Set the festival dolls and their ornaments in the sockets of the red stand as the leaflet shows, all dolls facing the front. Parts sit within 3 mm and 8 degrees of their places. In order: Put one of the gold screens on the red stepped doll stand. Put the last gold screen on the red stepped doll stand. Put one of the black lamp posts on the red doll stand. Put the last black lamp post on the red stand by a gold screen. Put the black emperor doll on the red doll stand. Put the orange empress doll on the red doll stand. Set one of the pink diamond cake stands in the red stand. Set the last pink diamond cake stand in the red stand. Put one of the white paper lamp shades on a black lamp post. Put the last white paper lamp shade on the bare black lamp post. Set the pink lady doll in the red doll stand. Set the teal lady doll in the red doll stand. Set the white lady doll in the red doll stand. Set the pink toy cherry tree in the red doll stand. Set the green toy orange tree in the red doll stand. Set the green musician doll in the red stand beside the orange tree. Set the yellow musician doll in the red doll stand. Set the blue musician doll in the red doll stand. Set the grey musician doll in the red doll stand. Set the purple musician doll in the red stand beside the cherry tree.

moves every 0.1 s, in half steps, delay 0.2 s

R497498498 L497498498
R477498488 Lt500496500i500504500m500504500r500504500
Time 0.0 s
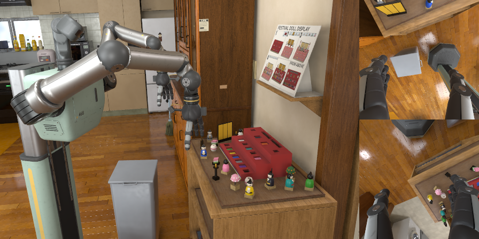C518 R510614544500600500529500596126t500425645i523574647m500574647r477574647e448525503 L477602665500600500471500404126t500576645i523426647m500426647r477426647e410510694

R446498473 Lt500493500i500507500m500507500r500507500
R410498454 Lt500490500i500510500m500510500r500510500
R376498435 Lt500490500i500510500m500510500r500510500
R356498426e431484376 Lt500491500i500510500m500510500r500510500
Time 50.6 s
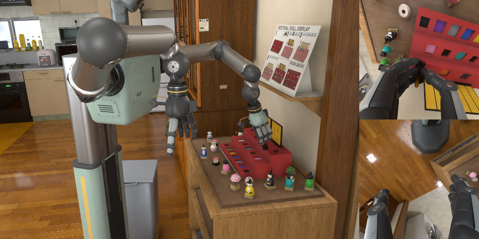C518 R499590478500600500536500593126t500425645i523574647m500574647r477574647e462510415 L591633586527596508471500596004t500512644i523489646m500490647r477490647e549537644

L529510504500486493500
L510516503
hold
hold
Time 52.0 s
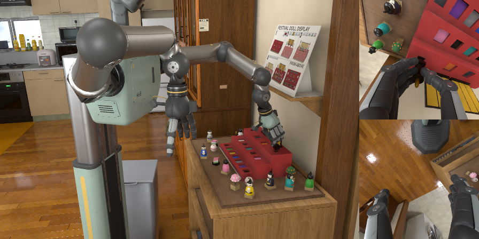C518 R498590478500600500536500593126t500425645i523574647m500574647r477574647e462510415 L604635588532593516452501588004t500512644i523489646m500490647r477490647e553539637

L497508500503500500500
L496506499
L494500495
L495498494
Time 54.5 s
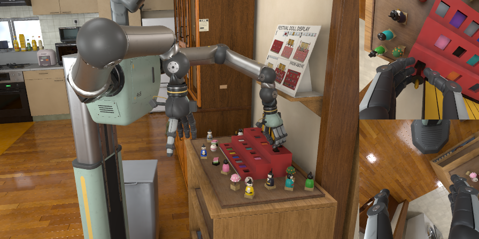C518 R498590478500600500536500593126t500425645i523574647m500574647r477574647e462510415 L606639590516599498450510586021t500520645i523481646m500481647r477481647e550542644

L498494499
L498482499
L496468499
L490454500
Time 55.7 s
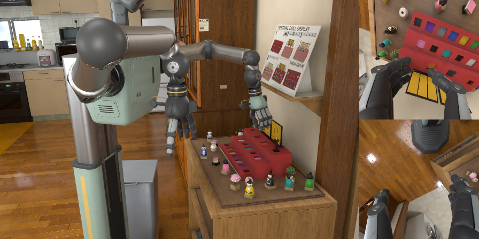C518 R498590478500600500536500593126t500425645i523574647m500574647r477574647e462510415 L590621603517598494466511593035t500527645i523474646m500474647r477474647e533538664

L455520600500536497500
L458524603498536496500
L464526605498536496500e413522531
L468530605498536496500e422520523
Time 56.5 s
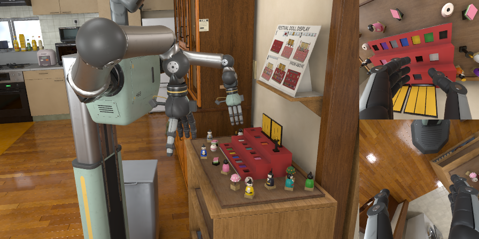C518 R498590478500600500536500593126t500425645i523574647m500574647r477574647e462510415 L572631649515597482519515597038t500529645i523474646m500473647r477473647e493548685

L495546603499536492500
L505546595499532492500
L518546585500528493500
L530540564502520494500
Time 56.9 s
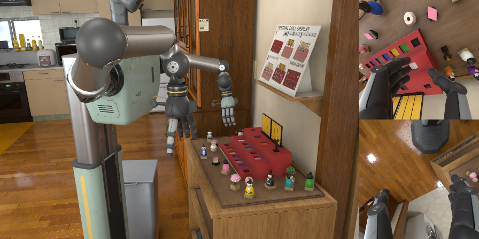C518 R498590478500600500536500593126t500425645i523574647m500574647r477574647e462510415 L570641672515596476545515588038t500529645i523474646m500473647r477473647e489548686

L537530537502512494500
L529520518502506497500
L514512505
L503504500
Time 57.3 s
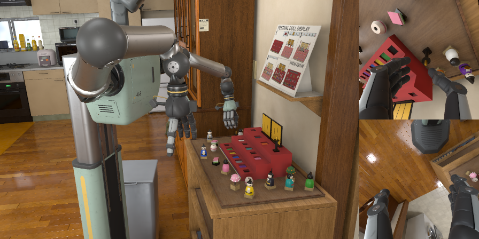C518 R499590478500600500536500593126t500425645i523574647m500574647r477574647e462510415 L576650687515595473559513580038t500529645i523474646m500473647r477473647e502547682

hold
hold
L498498499
hold
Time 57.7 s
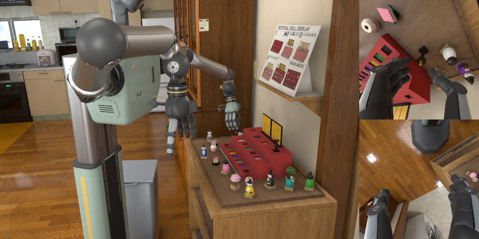C518 R498590478500600500536500593126t500425645i523574647m500574647r477574647e462510415 L579652687515595474559513579038t500529645i523474646m500473647r477473647e505547681

hold
hold
L498510499
L502522501498502499500
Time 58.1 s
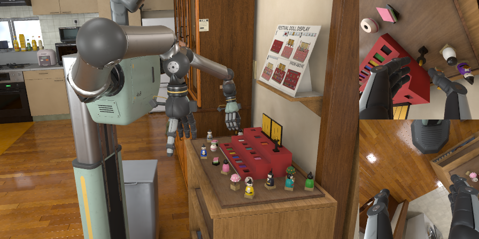C518 R498590478500600500536500593126t500425645i523574647m500574647r477574647e462510415 L579652687515595474559513580038t500529645i523474646m500473647r477473647e506547681

L502534501
L500540500t500499500i500501500m500502500r500502500
L498536499t500495500i500504500m500505500r500506500
L497526500t500492500i500508500m500509500r500509500
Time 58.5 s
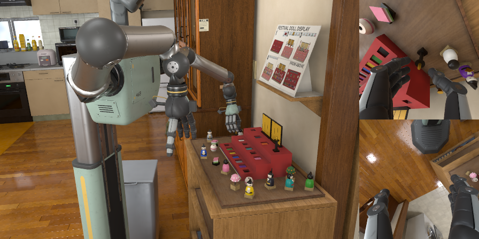C518 R498590478500600500536500593126t500425645i523574647m500574647r477574647e462510415 L579657688515595473560513579038t500529645i523474646m500473647r477473647e509547680

L497514498t500490500i500510500m500511500r500511500
L497504498t500489500i500511500m500511500r500511500
Lt500490500i500504500m500505500r500506500
Lt500496500i500505500m500505500r500505500
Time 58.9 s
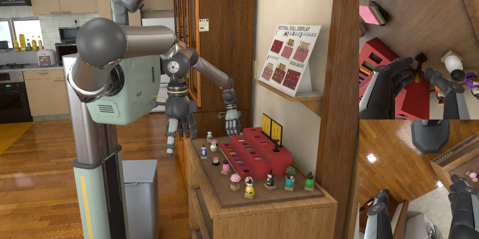C518 R498590478500600500536500593126t500425645i523574647m500574647r477574647e462510415 L579664688515595473560513579023t500522645i523480646m500481647r477481647e512548678

L498498499t500499500i500500501m500501500r500501500
Lt500497499i500502500m500504499r500503499
Lm500503499
Li500502499
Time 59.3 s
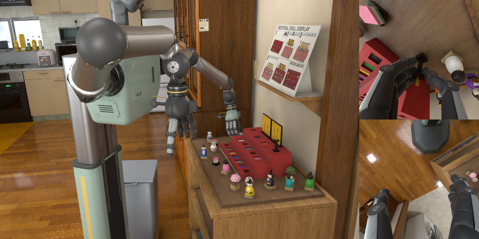C518 R498590478500600500536500593126t500425645i523574647m500574647r477574647e462510415 L579664688515595473560513579010t500515645i523486646m500487647r477488647e512548678

Lm500503499
Lr500501500
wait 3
L497482500
L498464499
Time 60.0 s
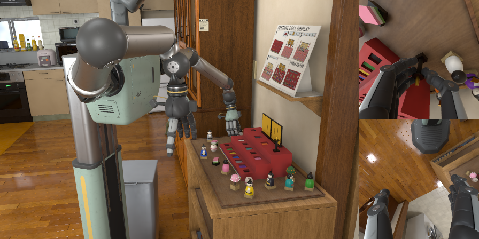C518 R498590478500600500536500593126t500425645i523574647m500574647r477574647e462510415 L579664688515595473560513579009t500514645i523488646m500487647r477490646e512548678

L498436496
L499410494501500498500
L505396484504498495500
L511394468505498489500t500497499i500501500m500504499r500501500
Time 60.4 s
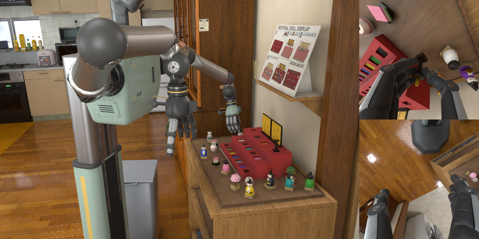C518 R498590478500600500536500593126t500425645i523574647m500574647r477574647e462510415 L580654687515595473560512579009t500514645i523488646m500487647r477490646e508547680

L523404448508498481500t500496499
L532424432511496478500t500496498r500502499
L541452423512496474500t500495498i500502499m500505498
L544480426512496474500r500502499
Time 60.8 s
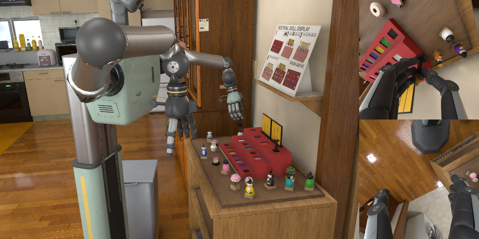C518 R498590478500600500536500593126t500425645i523574647m500574647r477574647e462510415 L584633679526594479559501581008t500514645i523489646m500487647r477491646e495546684

L541504440508496481500m500506498
L534518460504498488500t500497499i500500501m500504498r500501500
L520520480501498491500
L506516492
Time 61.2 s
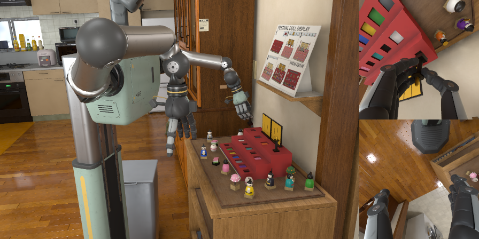C518 R498590478500600500536500593126t500425645i523574647m500574647r477574647e462510415 L593630665541590488556486582008t500513644i523490645m500488647r477491646e491546685

L498508499m500505499
hold
hold
hold
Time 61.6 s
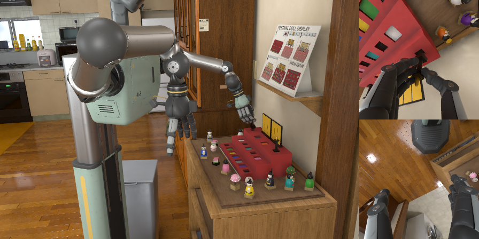C518 R498590478500600500536500593126t500425645i523574647m500574647r477574647e462510415 L595634664544589488555484582008t500513644i523490646m500487647r477491646e493546685

hold
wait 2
L498498499502502501500t500498500
L500504500500504503500
L503508500500504503500
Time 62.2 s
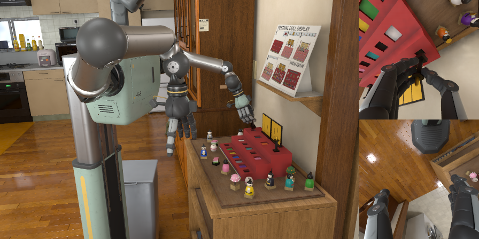C518 R498590478500600500536500593126t500425645i523574647m500574647r477574647e462510415 L595634664544589488555484582008t500513644i523490646m500488647r477491646e493546685

L500508500m500504499r500499500
L498508499
L495504496
L492500494m500504498r500501500
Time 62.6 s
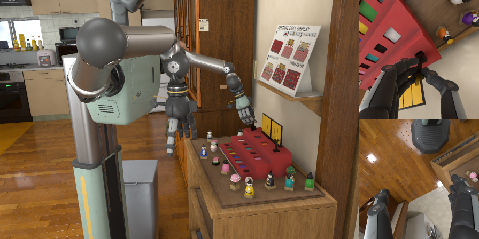C518 R499590478500600500536500593126t500425645i523574647m500574647r477574647e462510415 L596636664542590488557485581008t500514645i523490646m500488647r477491646e496546684

L492498494t500498499i500499500
L494498495
L498500499495500504500
L502502504489500509500
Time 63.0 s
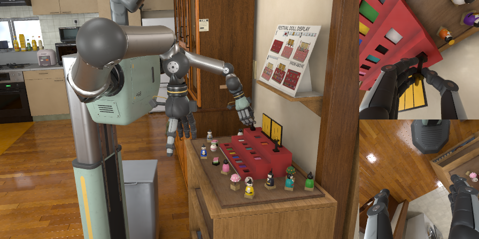C518 R498590478500600500536500593126t500425645i523574647m500574647r477574647e462510415 L595636663542590488557485581008t500514645i523489646m500488647r477491646e496546684

L504502508483500513500
L506502509483500513500
L506500509485500511500
L504500508485500511500
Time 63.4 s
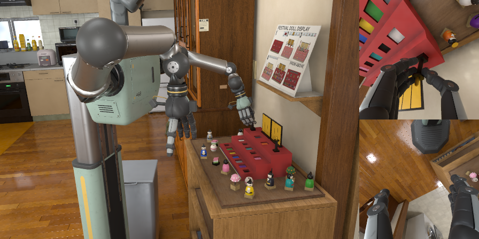C518 R498590478500600500536500593126t500425645i523574647m500574647r477574647e462510415 L596637664537591481558494582008t500514645i523489646m500488647r477491646e499546683

L504502508486500509500
L503504507489500509500
L500502503494500505500
hold
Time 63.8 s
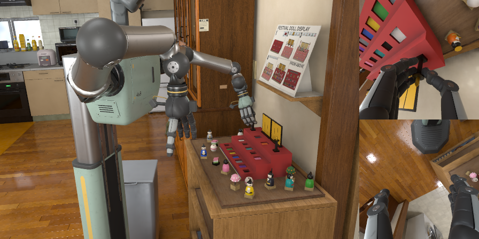C518 R498590478500600500536500593126t500425645i523574647m500574647r477574647e462510415 L597638666528591469557510581008t500514645i523489646m500488647r477491646e506545681

hold
L497498500m500502500
L498496499t500499500m500501500
Lt500501500m500500499r500499500
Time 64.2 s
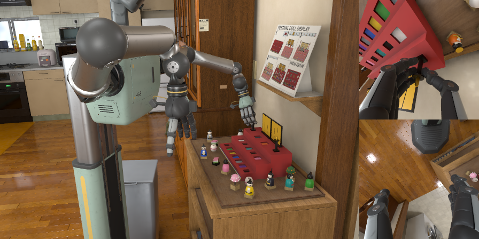C518 R498590478500600500536500593126t500425645i523574647m500574647r477574647e462510415 L598639666527591467557512581008t500514645i523489646m500488647r477491646e508545680

Li500499500m500500499
Lt500501500i500498500m500499500r500498500
Lt500502500i500498500m500499500r500498500
Lt500504500i500496500m500496500r500496500
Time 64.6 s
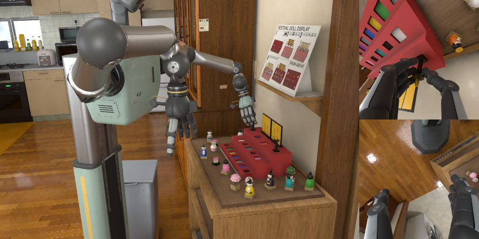C518 R498590478500600500536500593126t500425645i523574647m500574647r477574647e462510415 L598638666527591467557512581010t500515645i523488646m500487647r477490646e508545680

L496496499t500507500i500493500m500493500r500491500
L490486503500498500500t500510500i500490500m500491500r500488500
L481472506500494503500t500507500
L466460505500488503500
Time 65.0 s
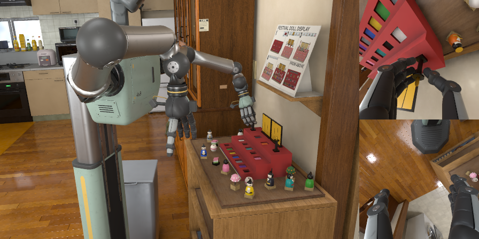C518 R498590478500600500536500593126t500425645i523574647m500574647r477574647e462510415 L597638666527591467557512581020t500519645i523483646m500482647r477484646e508545680

L454456496502484504500
L458462460501484506500
L470472422501484506500t500502500i500498500m500498500r500498500
L489490396503486507500t500503500i500497500m500497500r500497500
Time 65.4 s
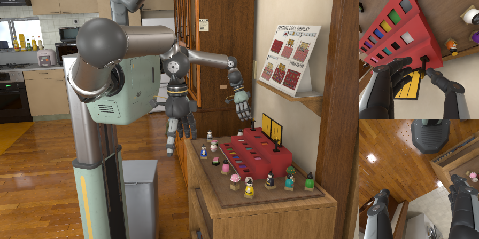C518 R498590478500600500536500593126t500425645i523574647m500574647r477574647e462510415 L590630666527592471548513587030t500525645i523477646m500477647r477477646e499545683

L500508384503486507500
L506516379503486507500
L507518381503484507500
L506518383503484507500
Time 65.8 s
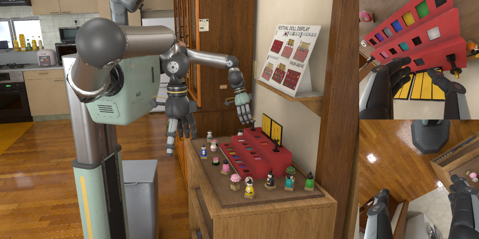C518 R498590478500600500536500593126t500425645i523574647m500574647r477574647e462510415 L588630643526594476538513592035t500527645i523474646m500474647r477474647e499545683

L507520381504484505500
L508522380504482505500
L508524383504482505500e599496438
L507524384506484505500e600496427
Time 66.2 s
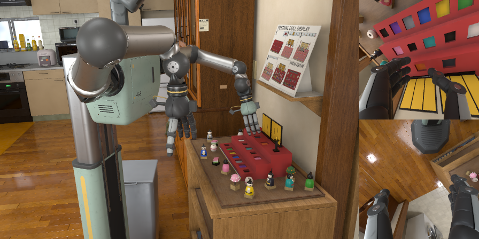C518 R498590478500600500536500593126t500425645i523574647m500574647r477574647e462510415 L590635617524595482525512596036t500528645i523474646m500474647r477474647e515544677

L508524383505482504500e598498415
L506526383505482504500
L506522383505482504500
L505524387503482502500
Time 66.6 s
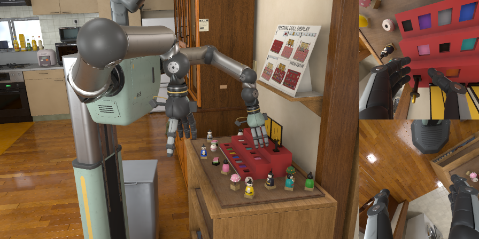C518 R498590478500600500536500593126t500425645i523574647m500574647r477574647e462510415 L592641591523597488512509599036t500528645i523474646m500474647r477474647e537544661

L505524397503484502500
L505518415503488502500
L504514434502490501500
L499512460
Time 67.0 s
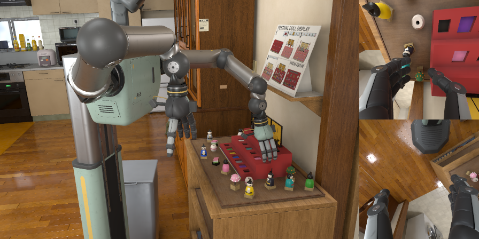C518 R498590478500600500536500593126t500425645i523574647m500574647r477574647e462510415 L594646567521598494499506600036t500528645i523474646m500474647r477474647e553547638

L497510480500498500500e509504474
L499504494e505496486
hold
hold
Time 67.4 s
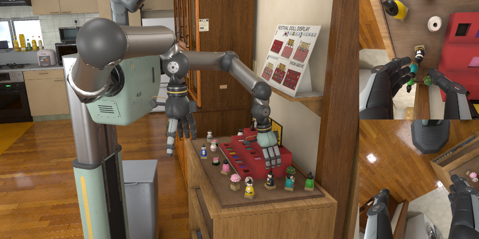C518 R498590478500600500536500593126t500425645i523574647m500574647r477574647e462510415 L594649559521598496495505600036t500528645i523474646m500474647r477474647e557550627

hold
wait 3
L498498503
hold
hold
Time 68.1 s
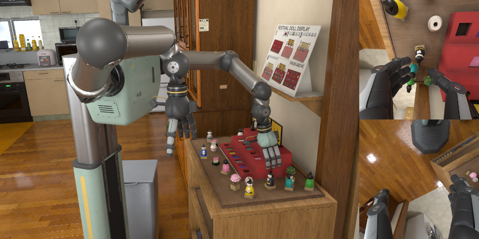C518 R498590478500600500536500593126t500425645i523574647m500574647r477574647e462510415 L594649559521598495495506600036t500528645i523474646m500474647r477474647e557549626

hold
L498514499501498498500
L498530499
L498544499
L498550499t500498500i500501500m500502500r500502500
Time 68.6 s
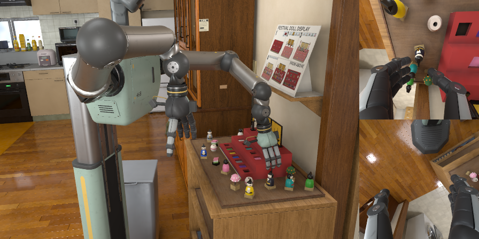C518 R498590478500600500536500593126t500425645i523574647m500574647r477574647e462510415 L594650560521598496495505600036t500528645i523474646m500474647r477474647e557550626

L497546500t500495500i500505500m500505500r500505500
L497536500t500495500m500505500
L497520500t500495500i500505500m500505500r500505500
L497506500t500495500i500505500m500505500r500505500
